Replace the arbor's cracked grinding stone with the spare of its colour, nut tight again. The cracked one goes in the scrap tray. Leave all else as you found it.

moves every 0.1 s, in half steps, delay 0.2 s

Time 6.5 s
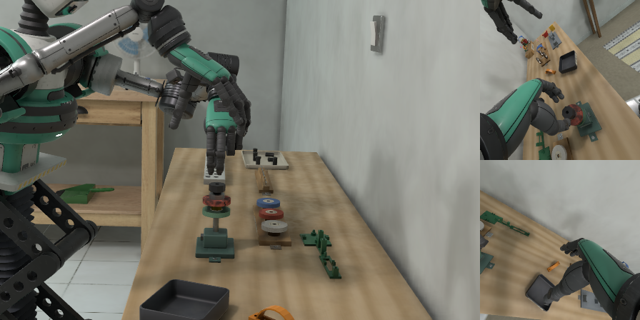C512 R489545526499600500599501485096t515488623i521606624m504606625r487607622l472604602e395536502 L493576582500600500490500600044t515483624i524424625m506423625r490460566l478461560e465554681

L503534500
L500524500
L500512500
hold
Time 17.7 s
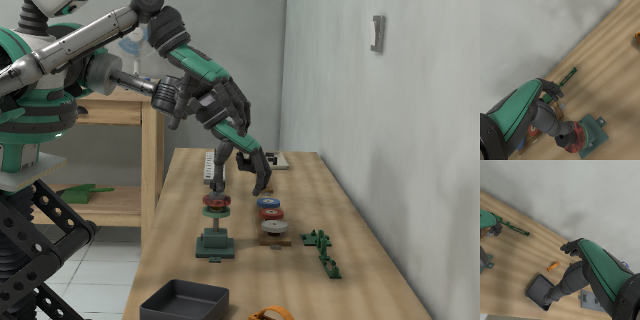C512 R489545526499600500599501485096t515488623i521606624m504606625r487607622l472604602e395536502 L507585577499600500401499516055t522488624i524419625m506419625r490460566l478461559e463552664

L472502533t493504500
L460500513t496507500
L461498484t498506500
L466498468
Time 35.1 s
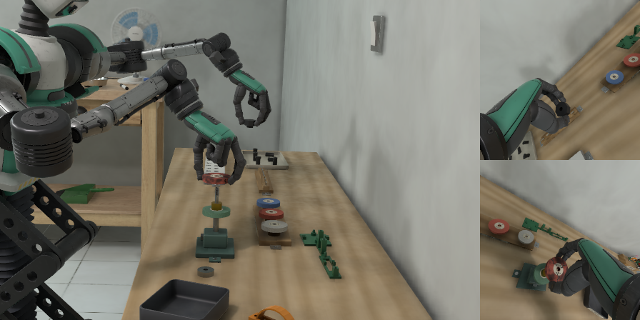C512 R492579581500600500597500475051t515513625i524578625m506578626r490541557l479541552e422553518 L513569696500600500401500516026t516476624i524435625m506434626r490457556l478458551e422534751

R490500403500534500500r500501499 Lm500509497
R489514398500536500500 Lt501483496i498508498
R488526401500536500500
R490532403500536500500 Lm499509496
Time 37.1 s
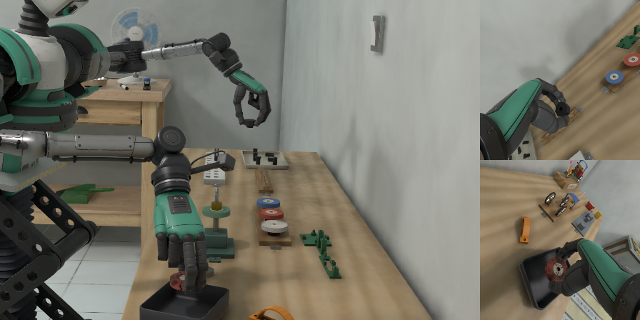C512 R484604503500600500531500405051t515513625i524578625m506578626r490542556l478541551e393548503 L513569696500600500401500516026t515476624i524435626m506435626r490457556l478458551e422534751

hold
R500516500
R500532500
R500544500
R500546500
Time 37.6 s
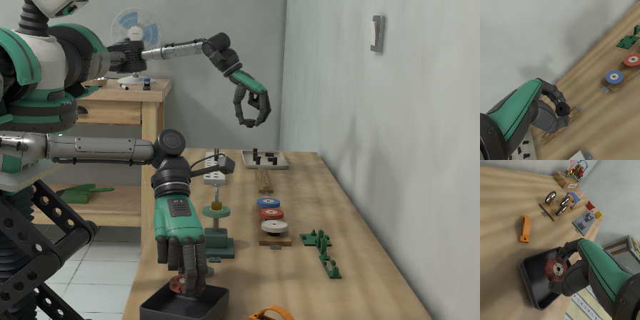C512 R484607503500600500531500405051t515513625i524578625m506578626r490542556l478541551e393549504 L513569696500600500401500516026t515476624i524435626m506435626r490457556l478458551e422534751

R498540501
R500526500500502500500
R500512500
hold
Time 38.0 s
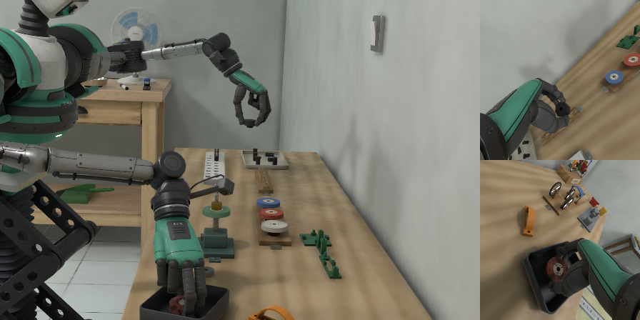C512 R483615503500600500531500405051t515513625i524578625m506578626r490542556l478541551e394552504 L513569696500600500401500516026t515476624i524435626m506435626r490457556l478458551e422534751

Lt500482495i499509497
hold
Rt502514498i499493499m500493498r500501500
Rt501505500i500498500m500498500r500501500
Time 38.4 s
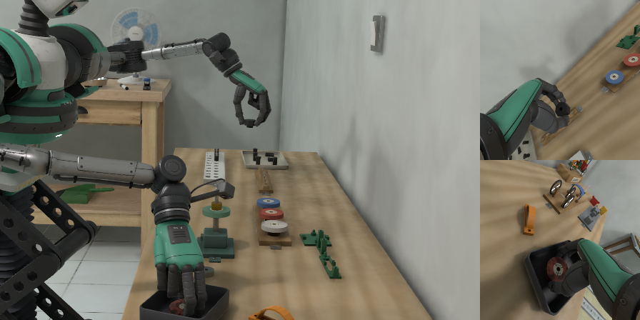C512 R484616503500600500530500405051t515513625i524578625m506578626r490542556l478541551e394552505 L513569696500600500401500516026t515476624i524436625m506435626r490457556l478458551e422534751

R500496500t500499500i500501500m500501500r500499500
Rt499499500i500501500m500501500r500499500
R500496500t499499500i500502500m500502500
R500496500t500498500i500502500m500502500
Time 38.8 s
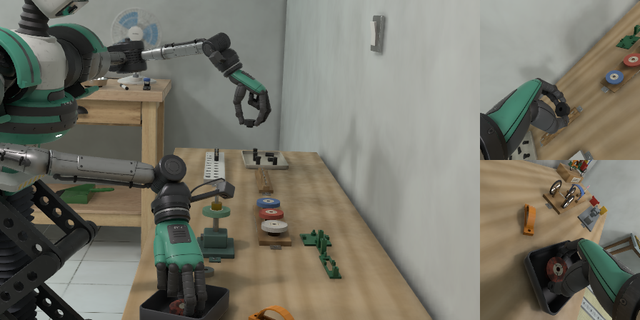C512 R484616503500600500530500405054t515511625i524579625m506580626r490542556l478541551e394552505 L513569696500600500401500516026t514476624i524436625m506435626r490457556l478458551e422534751

R500492500t500495500i500506500m500506500r500500501l500499501
R498474501t500493500i500509500m500509500r500498503l501498503
R498452501t500495500i500507500r500499506l500498505
R502432506500498500500t500498500
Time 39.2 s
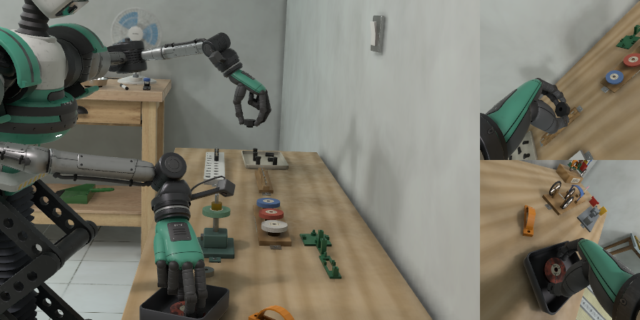C512 R484615503500600500530500405062t515507625i524584626m506584626r490542557l478541552e394552505 L513569696500600500401500516026t514476624i524436625m506435626r490457556l478458551e422534751

R505420516r500500503l500500502
R514420542500494500500r500500502l501500502
R524430569500488500500r500500502
R530446587501486502500r500500502l500500502 Lt503482496
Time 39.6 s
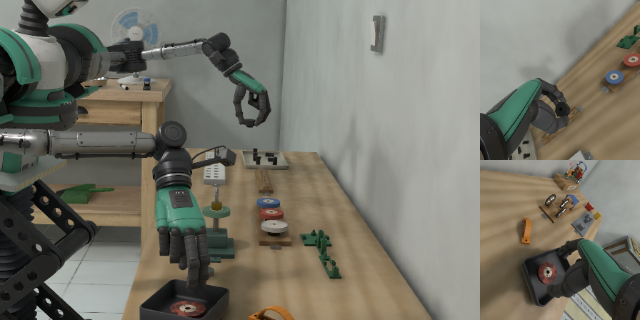C512 R484600506500600500531500405071t515504625i524589626m506590626r490540562l478539556e394548504 L513569696500600500401500516026t514476624i524436625m506435626r490457556l478458551e422534751

R535456596501486502500r500500502l500500502
R536462598500488500500
R536464601500488500500r500500501e568502534
R536464601500486500500e567482532
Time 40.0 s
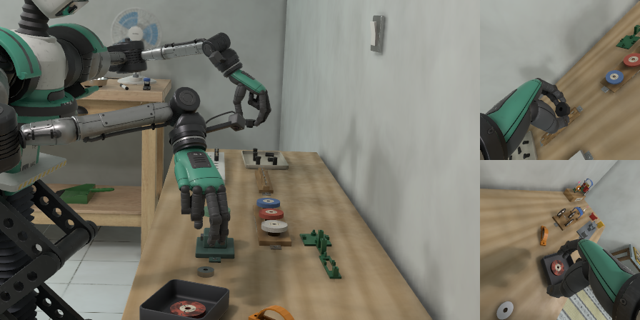C512 R491588525500600500541500409071t515504625i524589626m506590626r490540565l479539559e403550507 L513569696500600500401500516026t515476624i524436625m506435626r490457556l478458551e422534751

R534462599500486500500e567460532
R534464599500486500500e566450535
R536466601502486499500e564446542
R536474601503488500500e563454550
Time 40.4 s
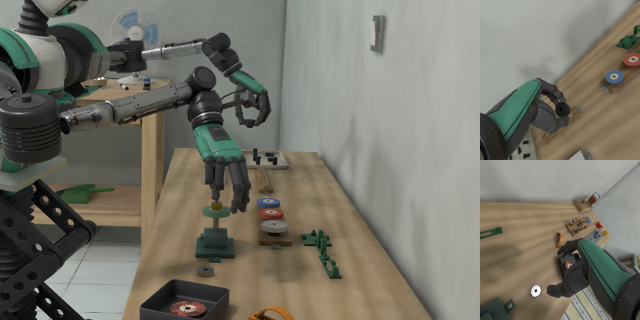C512 R499581546500600499549500413071t515504625i524589626m506590626r490540566l479539559e418546514 L513569696500600500401500516026t515476624i524436625m506435626r490457556l478458551e422534751

R535480604501488502500e560458557
R536490605500486500500e558472564
R538494604502486499500
R536502605502486499500
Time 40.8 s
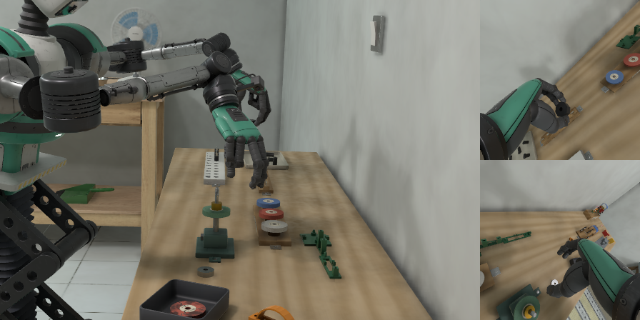C512 R507576568499600500557500418071t515504625i524589626m506590626r490540566l479539559e432536525 L513569696500600500401500516026t515476624i524436625m506435626r490457556l478458551e422534751

R535508604500486500500
R536520601500486500500
R534532599502488499500
R534546595500488497500
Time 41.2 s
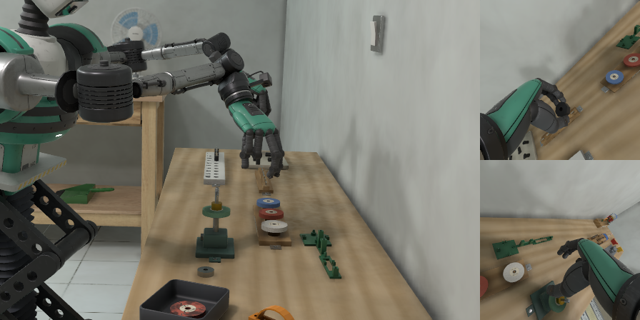C512 R515577590499600500566500424071t515504625i524589626m506590626r490540566l479539559e443534541 L513569696500600500401500516026t515476624i524436625m506435626r490457556l478458551e422534751

R532554589500486497500
R529558586502486499500
R528560581502488499500
R524558569499488498500
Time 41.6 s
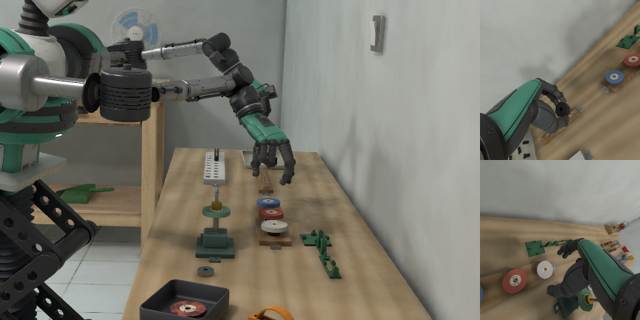C512 R522587610499600500573500431071t515504625i524589626m506590626r490540566l479539559e449537559 L513569696500600500401500516026t515476624i524436625m506435626r490457556l478458551e422534751

R518556551499490498500
R512548529
R504538512
R502522503502500499500
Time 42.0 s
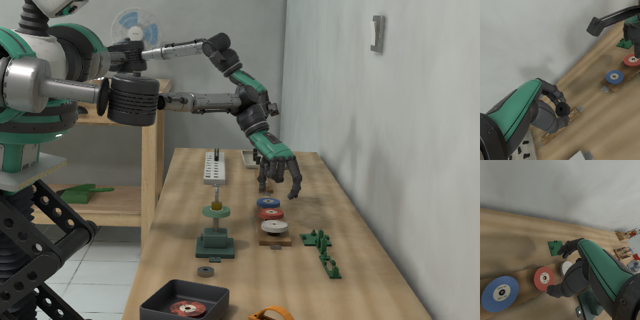C512 R527599624499600499578500437071t515504625i524589626m506590626r490540566l479539559e451542575 L513569696500600500401500516026t515476624i524436625m506435626r490457556l478458551e422534751

hold
hold
R499500498
hold
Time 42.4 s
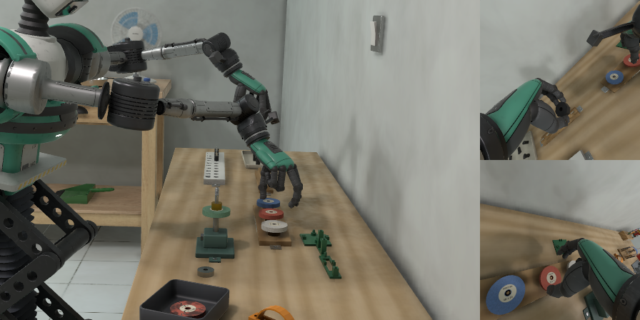C512 R528603625500600500578500437071t515504625i524589626m506590626r490540566l479539559e450544578 L513569696500600500401500516026t515476624i524436625m506435626r490457556l478458551e422534751

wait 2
R485502504
R474510505
R478526504
R491538502
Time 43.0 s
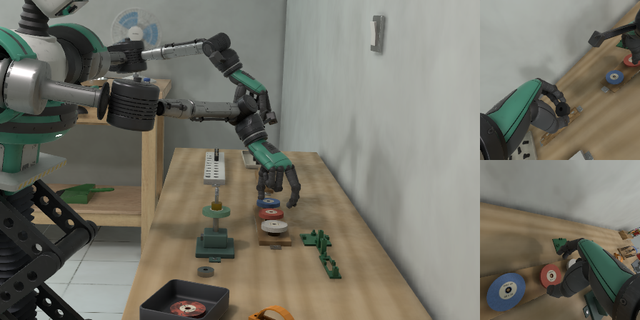C512 R526604625500600500578500437071t515504625i524589626m506590626r490540566l479539559e450544577 L513569696500600500401500516026t515476624i524436625m506435626r490457556l478458551e422534751

R498536501
R500528500e495520506
hold
hold
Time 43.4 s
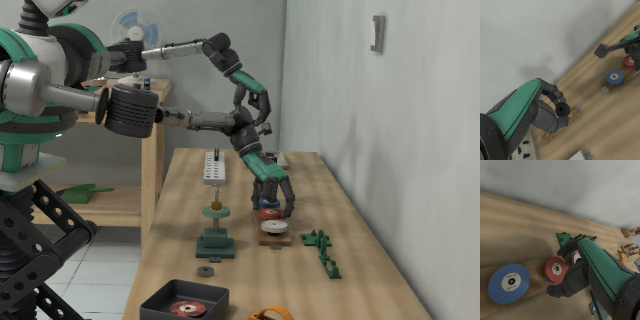C512 R524611626500600500578500437071t515504625i524589626m506590626r490540566l479539559e450548576 L513569696500600500401500516026t515476624i524436625m506435626r490457556l478458551e422534751

R500500500
R500500500
Rt500501500i500498500m500497500
Rt500503500i500496500m500495500
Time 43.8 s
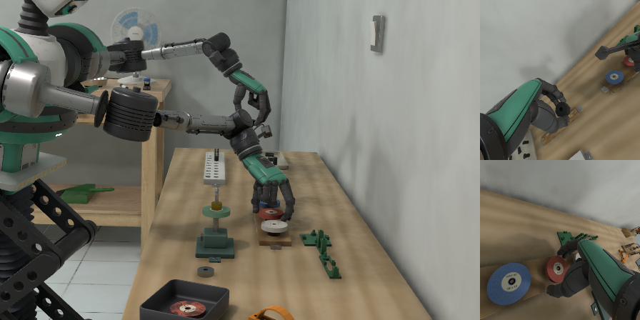C512 R524612625500600500578500437071t515504625i524589626m506590626r490540566l479539559e449549577 L513569696500600500401500516026t515476624i524436625m506435626r490457556l478458551e422534751

Ri500496500
Rt500503500i500495500m500495500
Rt500503500i500495500m500495500
Rt500503500i500495500m500494500
Rt500503500i500495500m500494500
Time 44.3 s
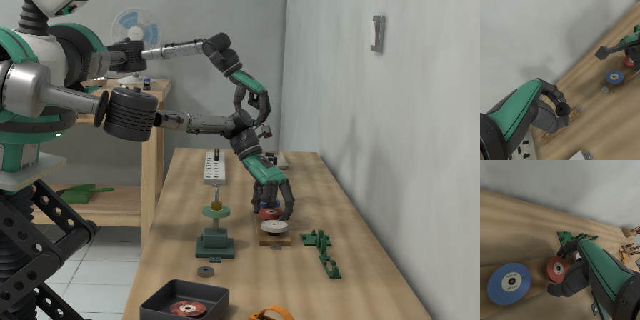C512 R524612626500600500578500437063t515507625i524585626m506584626r490540566l479539559e449549576 L513569696500600500401500516026t515476624i524436625m506435626r490457556l478458551e422534751

Rt500503500i500495500m500494500
Rt500504500i500495500m500499500
Rt500499500i500499500m500498499
Rt501506499i499497499m500495498
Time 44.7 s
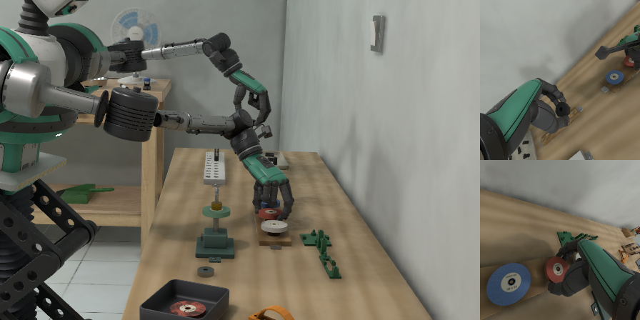C512 R524612625500600500578500437054t515510625i524579626m506578626r490540566l479539559e449549576 L513569696500600500401500516026t515476624i524436625m506435626r490457556l478458551e422534751

Rt501513499i499494499m500492498r500500497l500500497
R498496501t501518498i499491499m500490498l501500497
R498486501t501516498r500500497
R498472501t500517498i499489499m500488498r500500497l501501498
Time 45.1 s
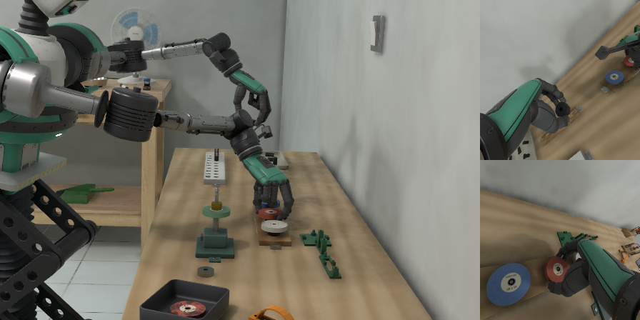C512 R524612625500600500578500437051t515512624i524578625m506578625r490540564l479539558e449549576 L513569696500600500401500516026t515476624i524436625m506435626r490457556l478458551e422534751

R498458501m500488497l501501498
R496446495i499490499m500489497r500500497l500500498
R490434483500494500500i499491499r499500497l500500498
R479428468500488500500
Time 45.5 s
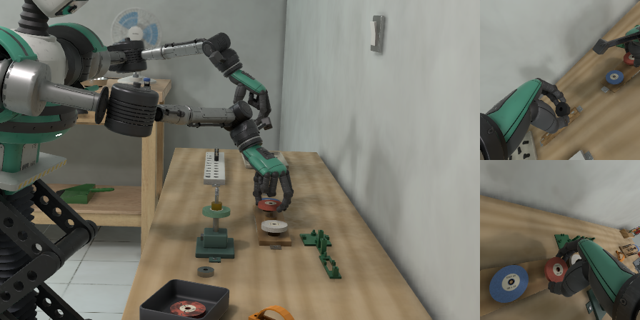C512 R524605626500600500578500437051t515511624i524577626m506577626r491540561l479540555e450547576 L513569696500600500401500516026t515476624i524436625m506435626r490457556l478458551e422534751

R463432448500482500500r500501498l500501498
R451438432500480500500
R445442424501478502500 Lt501481495i498508498
R445442424500476503500m500490498r499501499l500501499e464482392
